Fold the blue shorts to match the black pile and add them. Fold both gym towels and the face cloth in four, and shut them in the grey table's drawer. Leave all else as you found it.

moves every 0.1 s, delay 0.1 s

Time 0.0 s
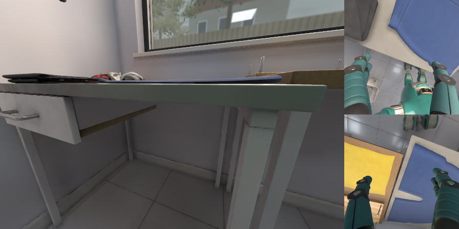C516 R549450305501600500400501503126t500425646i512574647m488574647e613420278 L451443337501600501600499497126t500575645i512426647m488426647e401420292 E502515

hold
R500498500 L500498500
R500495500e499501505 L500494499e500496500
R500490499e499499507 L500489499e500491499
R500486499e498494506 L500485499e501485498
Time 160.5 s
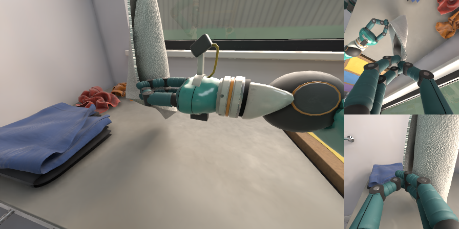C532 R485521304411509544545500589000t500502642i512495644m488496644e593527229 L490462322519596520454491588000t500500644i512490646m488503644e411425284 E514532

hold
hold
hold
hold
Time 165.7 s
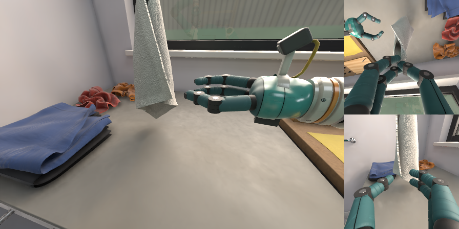C532 R512519300413509548548499588034t500474645i512525646m488525647e608524213 L490462322519596520417504556000t500499644i512490646m488503644e411424284 E514532

hold
hold
hold
hold
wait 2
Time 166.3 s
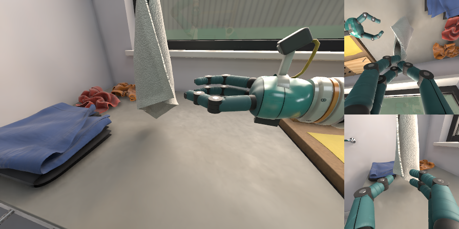C532 R512519300413509548548499588034t500474645i512525646m488525647e608524213 L490462322519596520417504556000t500499644i512490646m488503644e411424284 E514532

hold
hold
hold
hold
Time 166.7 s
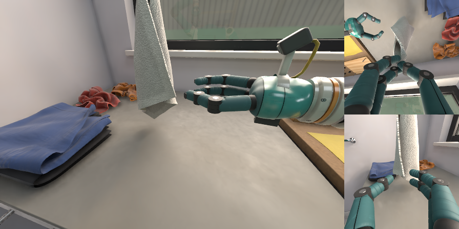C532 R512519300413509548548499588034t500474645i512525646m488525647e608524213 L490462322519596520417504556000t500499644i512490646m488503644e411424284 E514532

R499500502499498500500
R498501505499496499500
R496501507499494497500
R494502509498492496500
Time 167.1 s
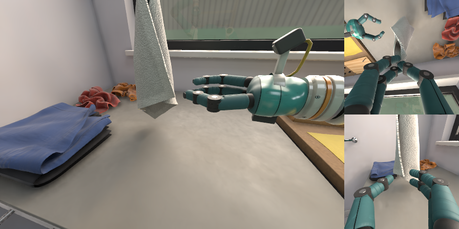C532 R511520301411510544544500590034t500474645i512525646m488525647e607524215 L490462322519596520417504556000t500499644i512490646m488503644e411424284 E514532

R491502510497490496500
R488503510498490496500
R486503508499493497500
R485503505
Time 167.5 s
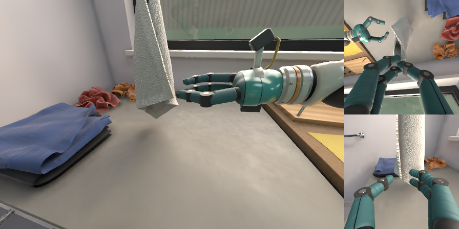C532 R507521305406516531532500595034t500474645i512525646m488525647e603522224 L490462322519596520417504556000t500499644i512490646m488503644e411424284 E514532

R485502503
R485502501
R484502499
R484502499e496498507
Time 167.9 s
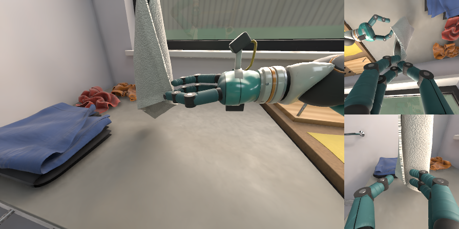C532 R500522306406517530531500595034t500474645i512525646m488525647e600522229 L490462322519596520417504556000t500499644i512490646m488503644e411424284 E514532

R486502498
R489501497
R492501496
R494500497
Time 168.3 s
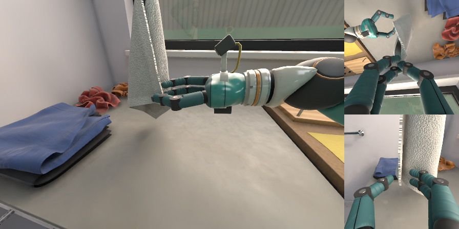C532 R495523305406517530531500595034t500474645i512525646m488525647e598522231 L490462322519596520417504556000t500499644i512490646m488503644e411424284 E514532

hold
hold
hold
hold
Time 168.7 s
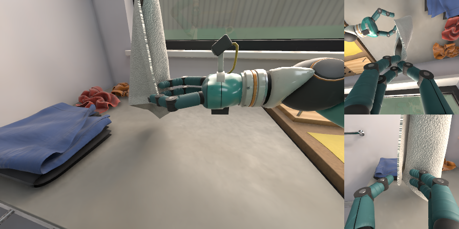C532 R494523304406517530531500595034t500474645i512525646m488525647e598522231 L490462322519596520417504556000t500499644i512490646m488503644e411424284 E514532

hold
hold
hold
hold
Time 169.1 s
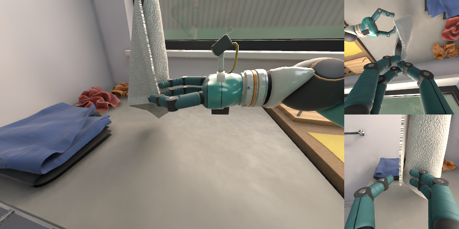C532 R494523304406517530531500595034t500474645i512525646m488525647e598522231 L490462322519596520417504556000t500499644i512490646m488503644e411424284 E514532

hold
hold
hold
hold
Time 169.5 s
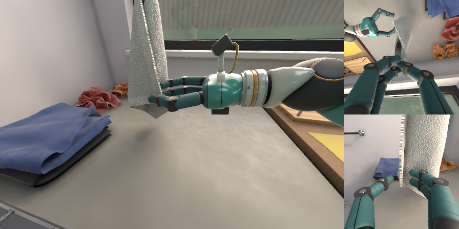C532 R494523304406517530531500595034t500474645i512525646m488525647e598522231 L490462322519596520417504556000t500499644i512490646m488503644e411424284 E514532

hold
hold
hold
hold
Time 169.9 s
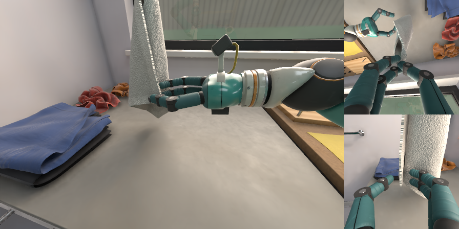C532 R494523304406517530531500595034t500474645i512525646m488525647e598522231 L490462322519596520417504556000t500499644i512490646m488503644e411424284 E514532

hold
hold
R498500499
R497500498
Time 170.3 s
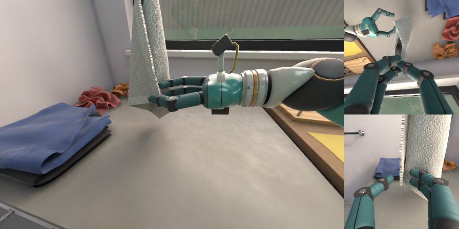C532 R494523304406517530531500595034t500474645i512525646m488525647e598522231 L490462322519596520417504556000t500499644i512490646m488503644e411424284 E514532

R496499496
R495499495
R495499496
R496499497
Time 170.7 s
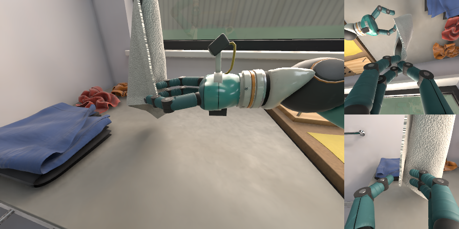C532 R492522303406517530531500595034t500474645i512525646m488525647e598522231 L490462322519596520417504556000t500499644i512490646m488503644e411424284 E514532

hold
hold
hold
hold
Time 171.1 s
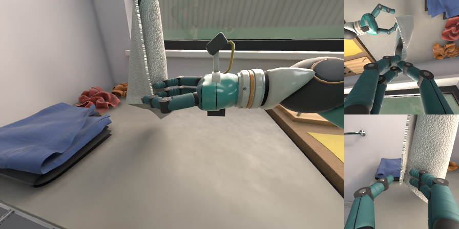C532 R491522302406517530531500595034t500474645i512525646m488525647e598522231 L490462322519596520417504556000t500499644i512490646m488503644e411424284 E514532

hold
hold
hold
hold
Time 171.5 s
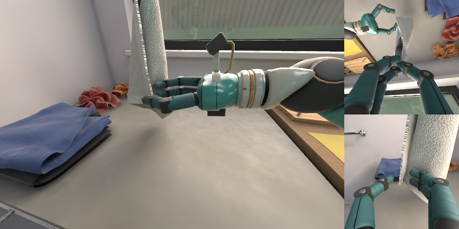C532 R491522302406517530531500595034t500474645i512525646m488525647e598522231 L490462322519596520417504556000t500499644i512490646m488503644e411424284 E514532

hold
hold
hold
hold
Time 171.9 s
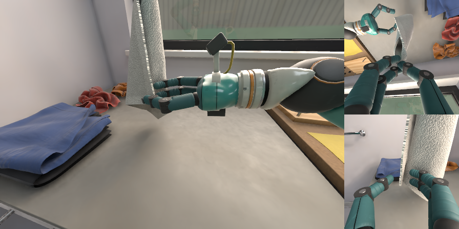C532 R491522302406517530531500595034t500474645i512525646m488525647e598522231 L490462322519596520417504556000t500499644i512490646m488503644e411424284 E514532

R505499498t500498500i500502500m500502499
R510499496t500490500i500511500m500510499 L500500500500501500500
R516498495t500487500i500513500m500513500 L500500500500502501500
R521497493499499499500 L500500500501503501500
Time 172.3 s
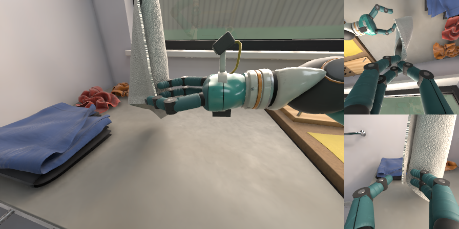C532 R494522301406517530531500595043t500469645i512529646m488529646e599522230 L490462322519596520418504557000t500499644i512490646m488503644e411424284 E514532

R527496491499499498500 L500499500501504501500
R531496489499500497500 L500499500501505501500
R532495489499500497500 L500500500501505501500
R532495488499500497500 L500500500501506501500
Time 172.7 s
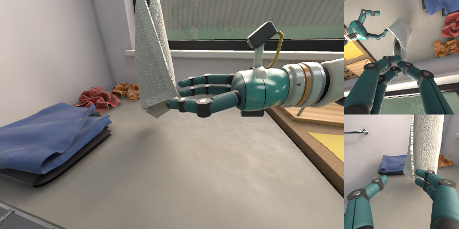C532 R506520297407521530531501595059t500461645i512537646m488538647e606519224 L490462322519596520422502562000t500499644i512490646m488503644e411424284 E514532

R531495488499499496500 L500500500501506501500
R531496488499499496500 L500500500501506501500
R531495487498500495500 L503500501501507501500
R531496486497500494500e522478482 L507500503501508501500
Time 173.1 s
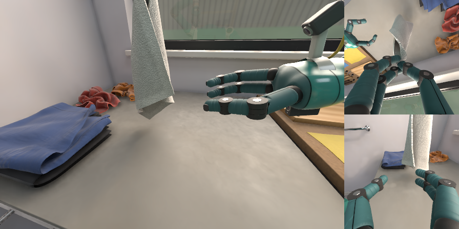C532 R520519292408526529530500595060t500461645i512537646m488538647e615514216 L490462322519596520428500569000t500499644i512490646m488503644e411425284 E514532

R531495486497500492500 L514500505501509500500e511499504
R531496486497500491500 L520500507502509500500e516498505
R530495486496501490500 L525499509502509500500
R530495485495501489500 L528500510502510500500
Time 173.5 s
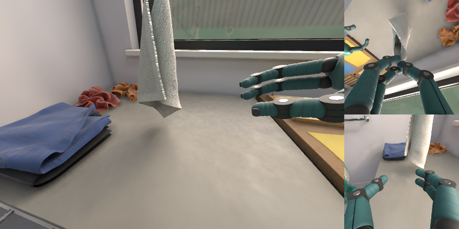C532 R533517286412539528531501595060t500461645i512537646m488538647e624503208 L497462325521596520437498578000t500499644i512490646m488503644e415424286 E514532

R530494485496500488500 L531500510502511500500
R530495485496500487500 L532500510502511500500
R530496486496499487500 L532500509502510500500
R530495487497498487500 L532500508503510500500
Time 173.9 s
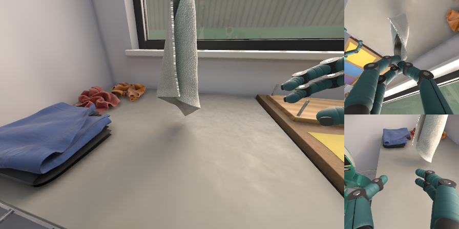C532 R546515279421556526532501595060t500461645i512537646m488538647e631490201 L510462329524595518451496587000t500499644i512490646m488503644e427425289 E514532

R531495488498497488500 L531501507503510500500
R531495488499495488500 L530501505503510500500
R531496489499494488500 L530502504503510500500
R531496489499494488500 L532503503503511500500
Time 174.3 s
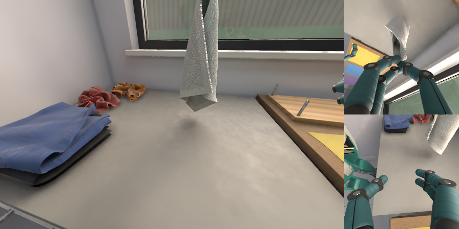C532 R560514274432570520527498596060t500461645i512537646m488538647e633478196 L523462332526595518464492593000t500499644i512490646m488503644e440427291 E514532

R531495489500493488500 L533505503503511500500
R530495490501492487500 L531507502503510501500
R525496492501492486500 L526509501502508501500
R519497494501491486500 L520511500502507500500
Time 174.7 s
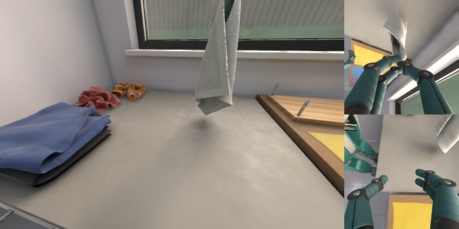C532 R573512269444582514515493599060t500461645i512538646m488538647e634470192 L537465333528594518479488597000t500499644i512490646m488503644e454429291 E514532

R510499497501491488500 L504517498
R503500499502491490500 L490523494
R498500500502492492500 L481525491
R498499500502494494500 L480525489
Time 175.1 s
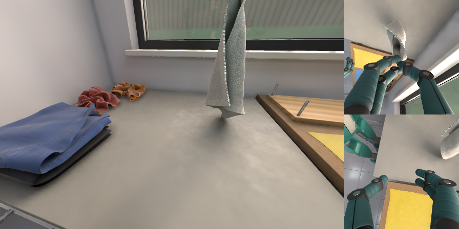C532 R577512268457590510501489599060t500461645i512538646m488538647e634468194 L537473331529594518483487598000t500499644i512490646m488503644e454432292 E514532

R499500500501495495500 L479525489
R500500500501495495500 L479525489
R499500501501495495500 L479525489
R498500501501495495500 L479524488
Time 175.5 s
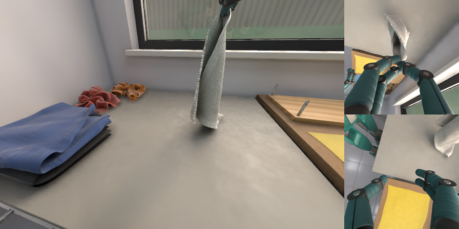C532 R577512268463593509492488599060t500461645i512538646m488538647e634468197 L529484326529594518483487598000t500499644i512490646m488503644e441436295 E514532

R496502501500495495500 L478524488500500500500
R495503502501495495500 L478524488500500499500e473505499
R494503503501495496500 L478524487500501498500
R493503504500495496500 L478522487
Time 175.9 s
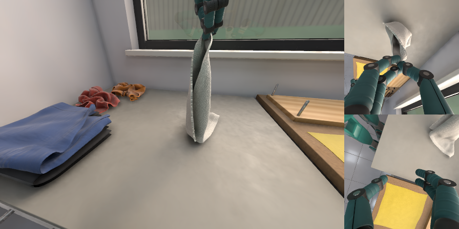C532 R576512269470595507483487598060t500461645i512538646m488538647e633470202 L519494321531593518483487598000t500499644i512490646m488503644e429439296 E514532

R491505504500496496500 L477524487500500499500
R490505505500496496500 L478523487500500498500
R491505505500496496500 L478522487500500498500
R490505505500496496500 L477523487500500498500
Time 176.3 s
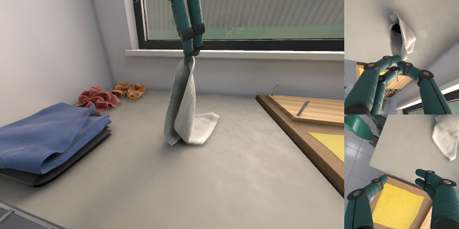C532 R572515271475597505476488596060t500461645i512538646m488538647e632472208 L510504315533593518483487598000t500499644i512490646m488503644e417442294 E514532

R490505505500496496500 L477523487501500498500
R490505505501496497500 L478523487501500498500
R491504505500496497500 L478523488500501498500
R491504505500495497500 L477523488500501498500
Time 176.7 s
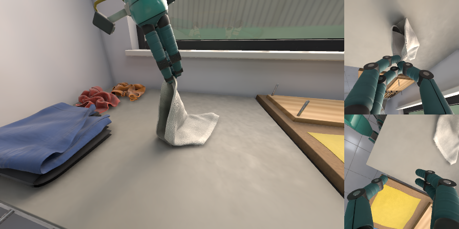C532 R568517273480598505470489595060t500461645i512538646m488538647e630475215 L500514310536591519483486598000t500499644i512490646m488503644e407447292 E514532

R491504506500495497500 L477523488
R490505507500495497500 L478524488500500498500e479508490
R489505507500496497500 L478524488500500498500e479508489
R490505507500496497500 L478524489501500498500e479509488
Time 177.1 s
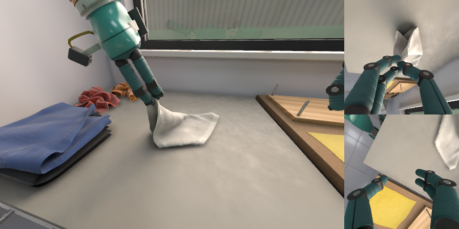C532 R564519275484599503462491592060t500461645i512538646m488538647e627477222 L490524305539590519483487598000t500499644i512490646m488503644e397451287 E514532

R490504508500495497500 L477523489501500498500
R489505508501495497500 L478523488500500498500
R489505507500496497500 L480521489500500498500
R491504506500497498500 L483518492
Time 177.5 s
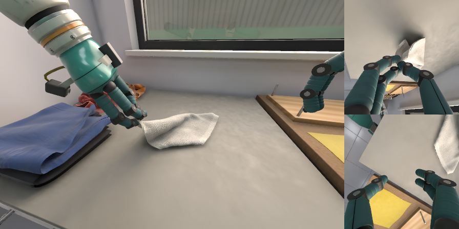C532 R560521279488599503456492589060t500461645i512538646m488538647e623479229 L481534300542589520482486597000t500499644i512490646m488503644e388456282 E514532

R494502505500497499500 L488513494
R496502503 L492509495500500499500
R498501502 L495505497
hold
